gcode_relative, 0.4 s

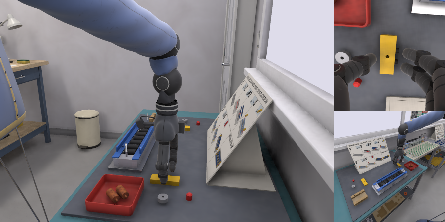R 721 -264 46, -1 0 -100, 23 97 0, 45, tips 0 -35 177, 15 33 178, -15 33 178. Base. Camera 665 -941 442, 8 95 -30, 100 -8 1

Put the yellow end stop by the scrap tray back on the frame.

G91 G1 X-0.3 Y-0.2 Z-11.9 A0.0 B0.0 C0.0 S45.7
